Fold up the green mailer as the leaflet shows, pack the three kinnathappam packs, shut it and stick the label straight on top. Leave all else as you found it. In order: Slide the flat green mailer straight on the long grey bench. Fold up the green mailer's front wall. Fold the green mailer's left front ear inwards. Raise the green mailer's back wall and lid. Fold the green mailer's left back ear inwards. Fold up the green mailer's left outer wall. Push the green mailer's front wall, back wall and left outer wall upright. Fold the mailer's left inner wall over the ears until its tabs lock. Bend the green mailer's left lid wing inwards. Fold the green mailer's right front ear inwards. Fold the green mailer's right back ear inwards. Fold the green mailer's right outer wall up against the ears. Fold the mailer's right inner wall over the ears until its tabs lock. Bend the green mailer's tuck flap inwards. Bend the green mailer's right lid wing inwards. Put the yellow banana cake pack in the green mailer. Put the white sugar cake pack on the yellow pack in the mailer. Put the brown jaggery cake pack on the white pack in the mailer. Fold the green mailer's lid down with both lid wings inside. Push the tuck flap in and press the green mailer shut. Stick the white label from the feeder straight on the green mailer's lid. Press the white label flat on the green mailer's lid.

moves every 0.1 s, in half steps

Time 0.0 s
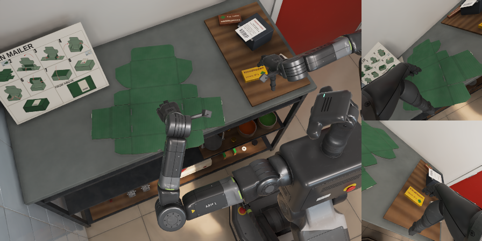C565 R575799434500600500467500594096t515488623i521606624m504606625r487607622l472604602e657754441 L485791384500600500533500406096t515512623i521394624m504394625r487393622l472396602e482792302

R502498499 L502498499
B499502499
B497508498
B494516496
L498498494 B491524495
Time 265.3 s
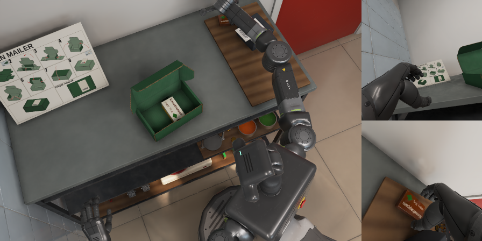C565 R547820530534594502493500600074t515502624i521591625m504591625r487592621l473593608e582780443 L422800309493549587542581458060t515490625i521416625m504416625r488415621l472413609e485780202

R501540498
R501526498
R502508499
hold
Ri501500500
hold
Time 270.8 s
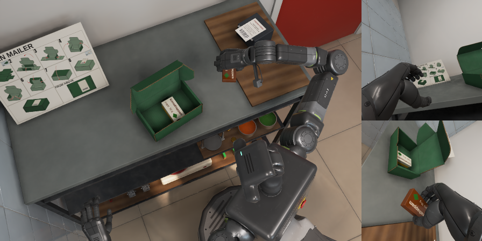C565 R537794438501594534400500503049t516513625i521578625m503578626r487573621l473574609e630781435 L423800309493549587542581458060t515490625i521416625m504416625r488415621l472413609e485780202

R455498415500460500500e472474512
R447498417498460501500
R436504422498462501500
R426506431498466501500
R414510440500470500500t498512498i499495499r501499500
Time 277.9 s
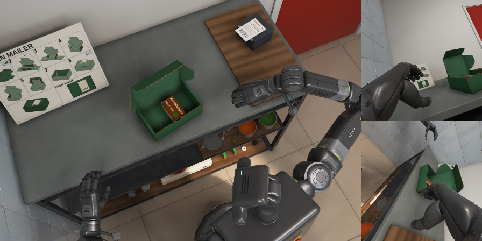C565 R554794404490594533404500472074t515502625i521591625m504591625r488592621l472593608e652778393 L421800332520549585527581448060t515490625i521416625m504416625r488415621l472413609e448780211

B498504491
hold
hold
hold
hold
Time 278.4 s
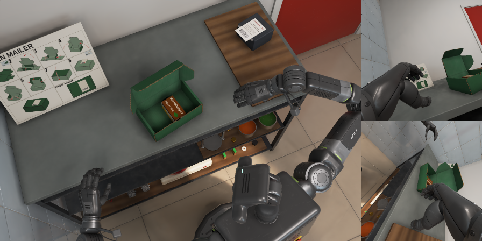C565 R555794405490594533404500473074t515502625i521591625m504591625r488592621l472593608e653778391 L422800333521549585526581447060t515490625i521416625m504416625r488415621l472413609e447780212

hold
hold
hold
R485494521487506507500i500498500m500499500r500498500l500496501 L499496542498502499500i500501500m500501500r500501500l500501500
R468488542476512512500t500506500i500493500m500493500r500493500l500490501 L493494584493504498500t500496500i500505500m500505500r500505500l500505500
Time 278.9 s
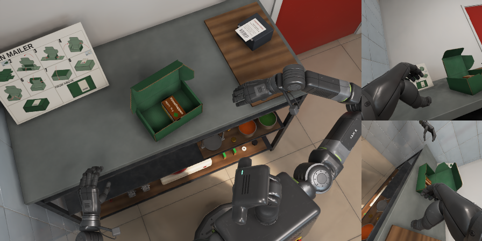C565 R553793406489595528403496475073t515502625i521590625m504591625r488591621l472590609e652778391 L421800337522549584526580446059t515490625i521416625m504416625r488416621l472414609e445781213

R455486557469516516500t500511500i500487500m500488500r500487500l500492501 L492494612493506496500i500505500
R453486558467514517500t500511500m500488500r500488500l500494500 L488492613493506498500i500505500m500505500r500505500l500504500
R456486553467514517500t500509500i500495500m500495500r500495500l500496500 L492490610493506498500t500496500i500503500l500502500
R457484551470516518500t500503500i500498500m500497500r500497500l500496500 L491486608493506498500
R458484552470516518500t500502500 L491488608493506498500t500487498i500506499m500504499
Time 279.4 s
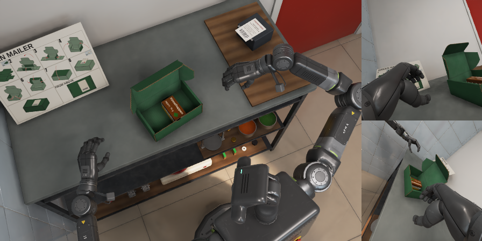C565 R541790419477597504403477492049t515515625i521578625m504578625r488579621l472580609e644778397 L419799365528554579525575439047t516484625i521422625m504422625r488422621l472420609e432794235

R460486552470516518500t500502500i500498500e464498522 L493488607493506498500t500499500i500501500m500501500
R460488552469516516500t500510498i500493499m500496499e466498519 L495490607491506496500
R457486551469516516500t500502500i500499500m500499500e462502520 L498488602491506496500m500498500
R456486553470516518500t500499500i500502500e458504521 L502482586486510495500
R454488553470516518500m500502501 L508478570484514494500
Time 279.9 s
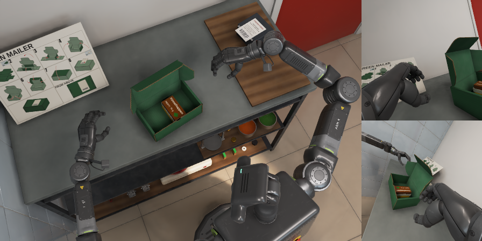C565 R529787432462591482407464513044t515518624i521576625m504576625r488578621l472580609e634778403 L418797389537560571523568431046t515484625i521423625m504423625r488422621l472420609e426792262

R445492560470516518500m500501500 L512470555479518491500e502444578
R437498566469514516500 L518468545475520490500
R430500572469514516500 L521464540473520491500
R426504573471516516500 L524466537473520491500
R421504562473516515500e408512518 L531468537477520490500
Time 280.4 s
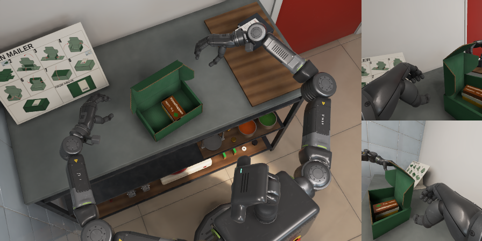C565 R512787448447577465416458534045t515517624i521577625m504577625r488578621l472580609e616781409 L423790400553569549515550415046t515484625i521423625m504422625r488422621l472420609e427778282

R421502544477512514500e412508511 L541472539479518491500
R418498501486508510500 L561480544
R421498467 L574490545496504499500
R449496462498502501500 L557494528
R480496480 L525496510500500500500
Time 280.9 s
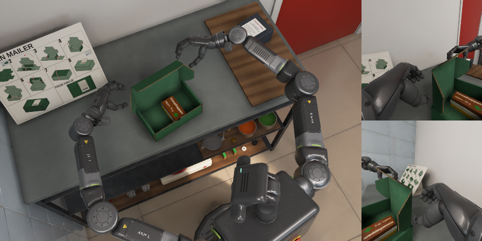C565 R495787447442571460420458542045t515517624i521577625m504577625r488578621l472580609e602782411 L437787409558571540510543410046t515484625i521423625m504422625r488422621l472420609e432773294

hold
hold
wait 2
R501498498 L501498496
L502496493
hold
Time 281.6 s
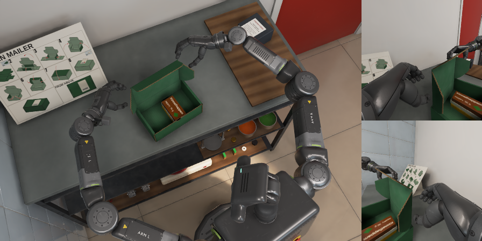C565 R494787447441571460420458543045t515517624i521577625m504577625r488578621l472580609e602782411 L436787409558571540510543410046t515484625i521423625m504422625r488422621l472420609e432773294

hold
L501498498
hold
R501498496 L505498497
R496498478502500501500 L521498494
R490498461 L541498491
R485498450 L552496493502500501500
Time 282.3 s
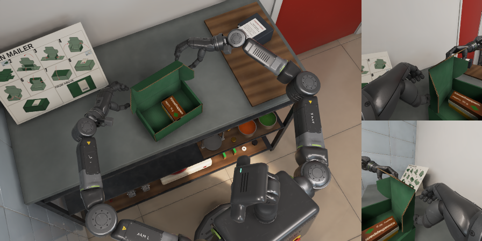C565 R493787444441571461420457542045t515517624i521577625m504577625r488578621l472580609e604783411 L440787408558571540510543410046t515484625i521423625m504422625r488422621l472420609e431772291

R483498451502500501500e512494499 L555498496
R490504453507500504500e518498499 L550504493507500504500
R499510457513500509500e529508499 L544512486513500509500
R510516460516500512500 L533516477518500512500
R517522464518500514500 L527522470520502513500
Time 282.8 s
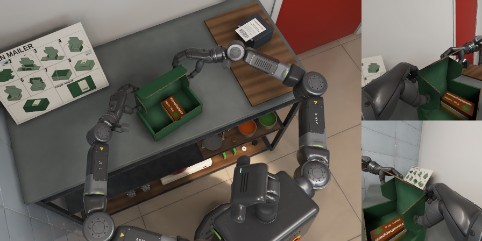C565 R492789433437570466423450539046t514517624i521577625m504577625r488578621l472580609e610783410 L451789405554570546508550414046t515484625i521423625m504422625r488422621l472420609e429773285

R519526468520500513500 L523526469520502513500t501500499
R519530470520500513500t501499500 L521532472518500512500
R518532473513500509500 L518534475512500507500
R517532477505498503500i500499500 L517532477505500505500
R513530486508494498500t501500500 L510530483501506510500i500501500r500502500l500501500
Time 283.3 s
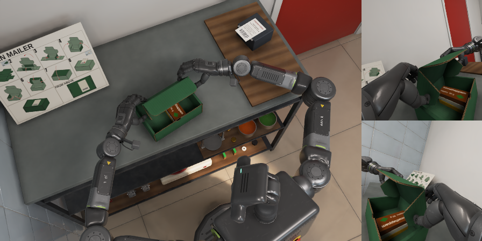C565 R496797427432569475427439532047t515516624i521579625m504577625r488578621l472580609e619790409 L455797399548569555503561421047t515484624i521421625m504422625r488422621l472420609e426781277

R509528496515488494500i500498500 L501528489500512516500t501495500i500503500m500501500r500505500l500505500
R505526503525484491500 L495526495502516524500t501491500i500506500m500502500
R503524510531482492500i500497500 L490524501504518530500t501488499i500507499m500503500
R501520512533480491500i500497501 L489520505505520534500t500493499i500506499
R499518513533480491500 L489518505503520534500t500497500i500506500m500503500r500504500l500504500
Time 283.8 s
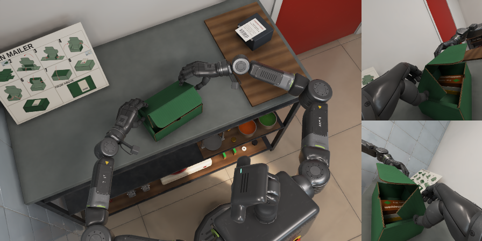C565 R497804429439577482421439509047t515516624i521578625m504577625r488578621l472580609e617795409 L453803398540577550480561423034t516474623i521423625m504425625r488426621l472424609e426784279

R497512513533480491500e470496506 L489514507503520534500t499510501i500500501m500498500r500496500l500496500
R497510513531480492500i501497500e474492503 L487512506504520532500i500499500
R500506508521488494500 L493508504504514522500i500499500
Ri500496499
Lm500499500
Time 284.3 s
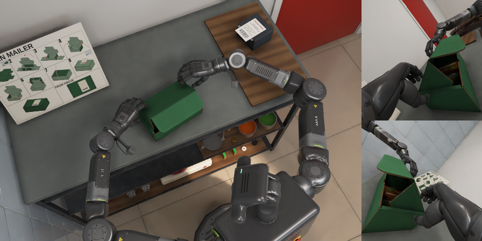C565 R497806432444583491418444487047t515516624i522578626m504577625r488578621l472580609e612794410 L451806400529583548458556429046t515483624i521421626m504423625r488423621l472421609e427784284

hold
R502500499 Li500503499
R510478506
R525442518i500496499 Li500504499
R533412508500508500500i500498499 L501498498i500504500
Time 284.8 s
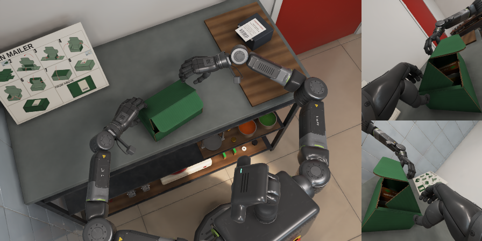C565 R499802433445583491418444487045t515516624i521575625m504577625r488578621l472580609e612792410 L451806400529583548458556429047t515484624i521421625m504422625r488423621l472421609e427784284

R533404475501518502500i500502500
R525412438501526502500e564432483
R518420419501532502500i500503501e561426480 Li500504500
R505434410501532504500e544422478
R484454407499528504500e516428483
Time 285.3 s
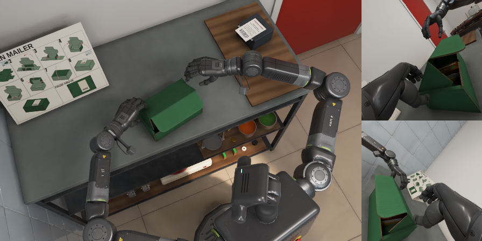C565 R504781418443582506418443506047t515516624i521578626m504577625r488578621l472580609e625776406 L451806400529583548458556429047t515484624i521421625m504422625r488423621l472421609e427784284

R463470406499522504500 Li501505500
R445488403499518504500
R437496401499518504500
R432500400500518506500 Li500506499
R433508410500516506500
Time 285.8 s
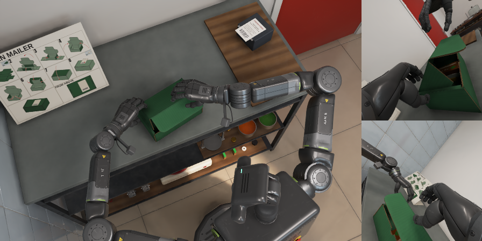C565 R491779397442580514422440518047t515516624i521578626m504577625r488578621l472580609e614766406 L450806400529583548458556429047t515484624i521422626m504422625r488423621l472421609e427784284

R432532429500510506500e402512513
R444542453e422516508
R469528477501502502500e456518505
L501498498499500502500i500506500
Li500507500
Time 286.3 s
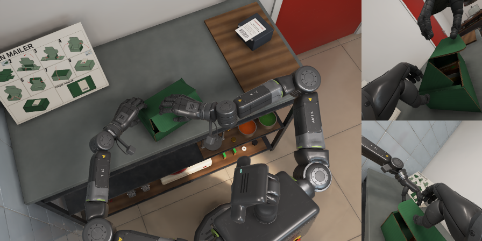C565 R480785387441579517424438521047t515516624i521578626m504577625r488578621l472580609e599768408 L450806400529583548458556429046t515484624i521422625m504422625r488423621l472421609e427784284

hold
R502500499
R499516504
R496534509 Li501506499
R490544517
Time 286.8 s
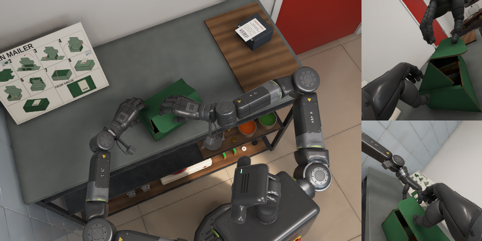C565 R480789388440579517424438521046t516516624i521578626m504577625r488578621l472580609e598771409 L450806400529583548458556429046t515484624i521423626m504422625r488423621l472421609e427783284

R484542525t499500500
R480536532
R478530535t498501500
R484524525e492512502 L503502497i500504499
R494520510t497502500e496508501 L503504497
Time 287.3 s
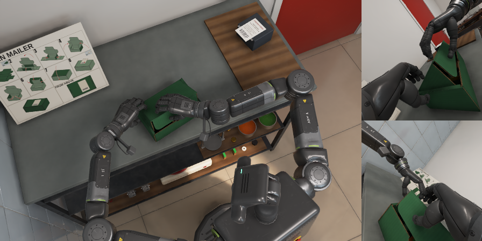C565 R475798395441579516424439522048t517514624i521578626m504577625r488578621l472580609e596777410 L451807400529583548458556429045t515484624i522425625m504422625r488423621l472421609e427784284

R501516502t497503500e501510502 L505506495
R504514499e501518502 L505506495i499502500
R502516499e501514502 L505506495
R502514499t496504500e501514502 L503506495i500501500
R503516497 L503506497i500501500
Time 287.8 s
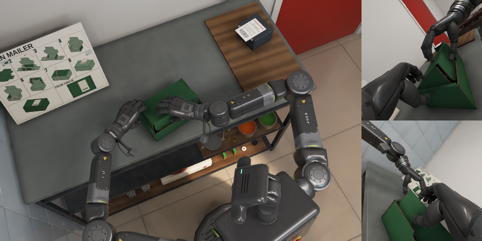C565 R475802394441579516424438521047t516515625i521578626m504577625r488578621l472580609e596780410 L451808398529583548458556429045t515484624i521424625m504422625r488423621l472421609e427785283

R504514499 L505506497
R502508499 L505504497
Rt497503499
Li501501500
R502498501
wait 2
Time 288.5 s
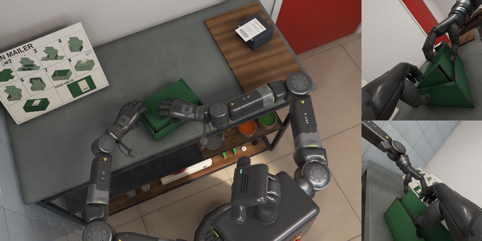C565 R475804394441579516424438522046t515516624i521578626m504577625r488578621l472580609e596782411 L451809398529583548458556429046t515484624i521423625m504422625r488423621l472421609e427785282

R510496497498506494500t497501500i500502500m500503501r500503500l500502500
R517494493497514488500t497494500i500507500m500508500r500508500l500508500
R520492489496516485500t496488500i500512500m500512500r500512500l501509500 Li500502500
R522490488494516485500t497487500 Li500502501
R523492484493516483500t501492500i500505500
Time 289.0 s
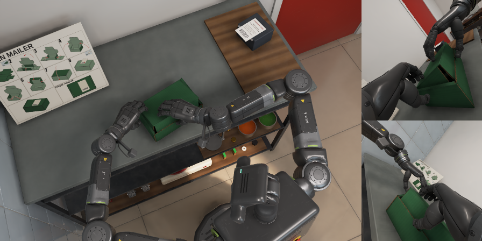C565 R479803392451585519421448532070t512505624i521590626m504589625r488589621l473589609e594777410 L451809398529583548458556429046t515484624i521423626m504422625r488423621l472421609e427785282

R521494486494516485500t503498500m500501500l500502500
R514508490497510490500l499502499
R507522494 L504502499
R505532497i500499500 Li501501499
R504536499 L504500499
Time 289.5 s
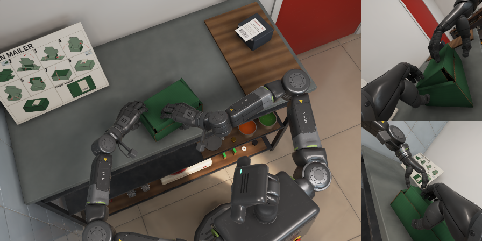C565 R482808390457588520420453538071t515504624i521591626m504589625r488590621l473588610e592775409 L451810398529583548457556429045t515484624i521424626m504422625r488423621l472421609e427785282

R504534499i500498500e499516502 L504498499
R504534499 Li500499500
R504528499i500498499
R504522499
R502512499
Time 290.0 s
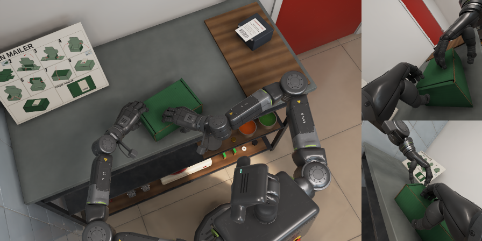C565 R482814390457588521421452538070t515504624i521589625m504590625r488590621l473588610e592779410 L452810398529583548457556429046t515484624i521423625m504422625r488423621l472421609e427785282

hold
R502500499i500501501
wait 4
Rm500498500 L503498497
R513478501t500505500i500495500m500494500r500494500l500498500 L503490497t500495500i500505500m500505500r500505500l500504500
R530440504t500511500i500490500m500489500r500488500l500492500 L502478499
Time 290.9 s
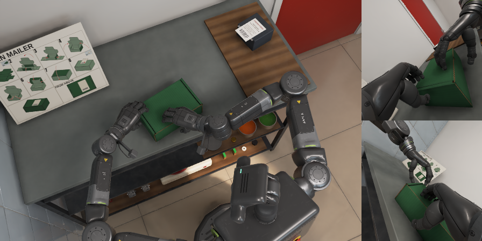C565 R483814390458588520420453538068t515505624i521588626m504588625r488589621l473587610e592779410 L452810398529583548457556429044t515483624i521424625m504423625r488423621l472421609e427785282

R545416513501506502500t500512500i500489500m500488500r500488500l499492499e546446494 L502464499i500505500m500505500r500505500l500504500
R550426526503514503500t500510500i500490500m500493500r500495500 L504460499t500496500i500504500m500505500r500504500l500504500
R548454541506524507500t501509499i500496499r500496500l499498499 L504462499l500504500
R542480557508532508500t500499500i500498500m500498500r500498500 L504468501t500496500m500501500
R540492566511536510500t500499500i500499500m500499500r500497500l500499500 L504474501496500501500t501487497i499507498m500503499
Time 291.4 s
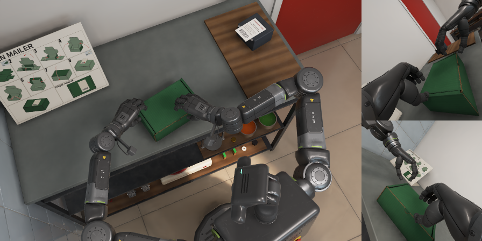C565 R493800398458586530429448547042t515520624i521576625m504577625r488577621l472578609e602772409 L452801398528583548457556429031t515476624i521431625m504431625r488430621l472428609e427781282

R540498566513538509500t501513498i500491499m500496499 L506480500495500503500t500499500i500501500m500501500
R542498565513538509500t500502500i500498500m500498500e513506501 L508486500493500504500i500498501m500500501
R540496564511538510500t500508499i500496500m500497500 L511490501491498504500i500496501m500499501
R540494566511538510500t499494501i500504501m500500501 L513496503489498505500
R540498566511538510500 L514498505489498507500
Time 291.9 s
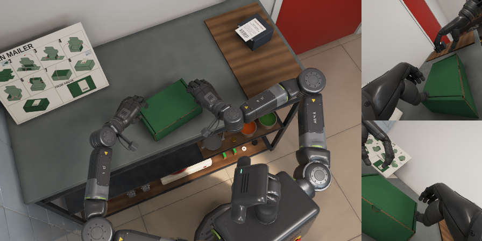C565 R503799416464579550451438562033t515525624i521571625m504574625r488575621l472577609e605775410 L453799398526587542456549425029t515475624i521431625m504431626r488430621l472428609e428775284

R540498566511538510500i500503500m500501500e501510502 L511498503489500507500
R538498566511538510500e492506500 L511496503489500507500
R538496565513538509500e492506502 L513496503489500505500
R538496565513538509500e490510503 L511498501489498505500
R538496566511538510500e490514503 L511498501489498507500
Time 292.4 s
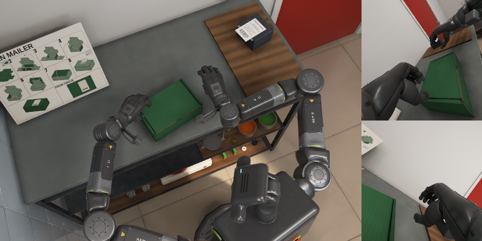C565 R513799434477570567478429567040t515520624i521574625m504574625r488575621l472577609e605777410 L456799399521592534455540420029t515475624i521431625m504431626r488430621l472428609e430770287

R538496566511538510500e488510501 L511498503489498507500
R538498566511538510500e486510502 L513498503489498507500
R538498566511538510500e484512502 L513498503489500505500
R538496566511538510500e478512502 L511498503489500505500
R537496569513538509500e478510502 L511498503489498505500
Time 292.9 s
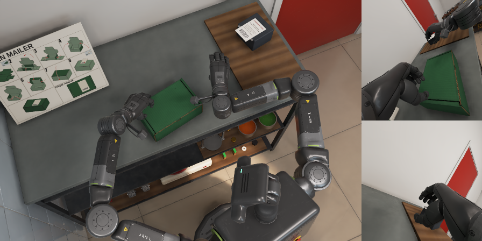C565 R522799449493564577503423564040t515520624i521574625m504574625r488575621l472577609e602780410 L458799400516595526454530417029t515475624i521431625m504431626r488430621l472428609e433765291

R539496568513538509500e473510501 L511498501489498507500
R538496566511538510500 L513498501489500507500
R536494567511538510500 L511498503489500507500
R537496569511538510500 L511498503489498507500
R537498569511538510500 L511498503489498505500
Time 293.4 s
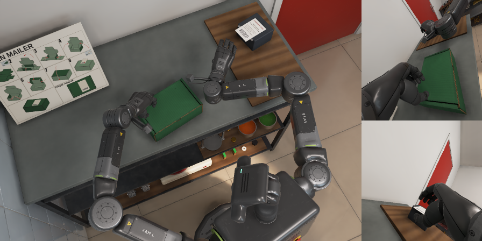C565 R533798469517556581531419549040t515520624i521574625m504574625r488575621l472577609e595783411 L460800400510598516453519414029t515475624i521431625m504431626r488430621l472428609e436760296

R539498568511538510500e456512497 L511498501489500505500
R540506564508538506500e453514496 L513498501489500505500
R541518560504536501500e451518494 L511498503491498506500
R543538553497534497500e450528492 L513498503489498507500
R548556547490534492500e449534489 L511498503489500507500
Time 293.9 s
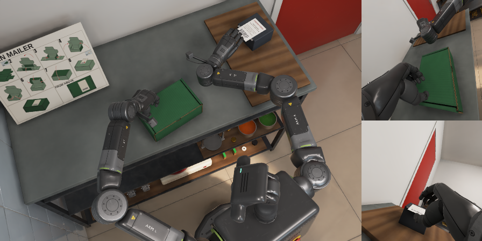C565 R542800483538553576546418534040t515520624i521574625m504574625r488575621l472577609e585787409 L462800401506599508454510412029t515475624i521431625m504431626r488430621l472428609e440756300

R540554533487526491500 L511498501491500504500
R523530515492514494500
R506506500498504499500
R501496496
hold
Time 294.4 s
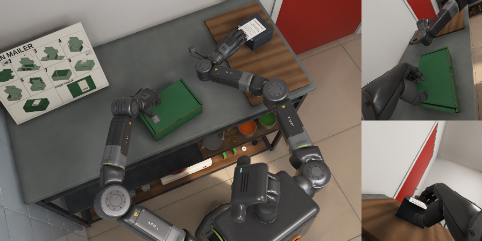C565 R549809489551555566547418532040t515520624i521574625m504574625r488575621l472577609e580791408 L464800401504600503454504412029t515475624i521431625m504431626r488430621l472428609e442755302

hold
hold
hold
L499500498
hold
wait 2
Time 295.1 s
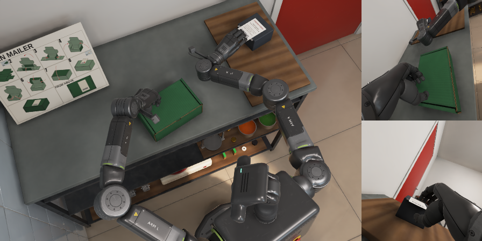C565 R549809489551555566547418532040t515520624i521574625m504574625r488575621l472577609e580791408 L463800402504600503454504412029t515475624i521431625m504431626r488430621l472428609e442755302

R517498508t500503500i500497500m500497500r500497500l500497500
R529498517t500505500i500495500m500495500r500495500l500495500
R539500523t500505500i500495500m500495500l500495500
R537500521t500505500i500495500m500495500r500495500l500495500
R524498512t500504500i500495500m500495500r500495500l500495500
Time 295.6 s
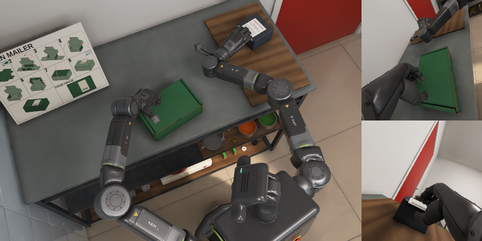C565 R556810494551556566547418532027t515526624i521568625m504568625r488569621l472571609e584791409 L464800402504600503454504412029t515475624i521431625m504431626r488430621l472428609e442755302

R511496503t500504500i500495500m500495500r500495500l500495500
Rt500504500i500495500m500495500r500495500l500495500 L501498498
Rt500504500i500495500m500495500r500495500l501495500
Rt500504500i500495500m500495500r500495500l501495500
Rt500505500i500494500m500495500r500495500l500495500
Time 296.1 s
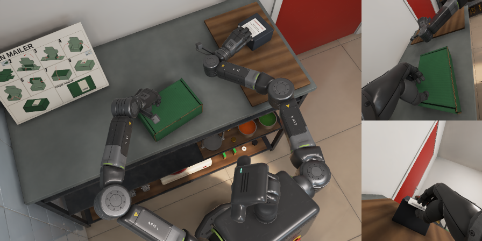C565 R556809494551555566547418532015t515531624i521561626m504561625r488562621l473563609e585791409 L464800402504600503454504412029t515475624i521431625m504431626r488430621l472428609e442755302

Rt500505500i500494500m500495500r500495500l500495500
Rt500505500i500494500m500495500r500495500l500495500
Rt500505500i500494500m500495500r500495500l500495500
Rt500505500i500495500m500495500r500495500l500495500
Rt500502499i500498499m500499499r500494500l500494500
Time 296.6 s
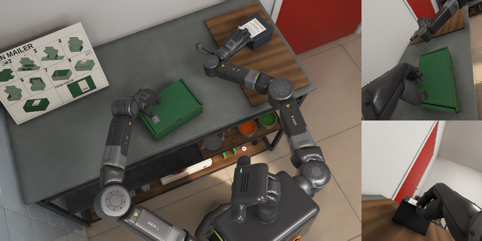C565 R556809494551555566547418532002t515537625i521553626m504555626r487555622l472556609e585791409 L464800402504600503454504412029t515475624i521431625m504431626r488430621l472428609e442755302

Rt501506498i499497498m500498498r500499499l500495500
Rt501510496i499496497m500497498r500497499
R502496499t501513495
R507476502t501512496i500497498
R512454505i500494498m500496499r501496498l500499500
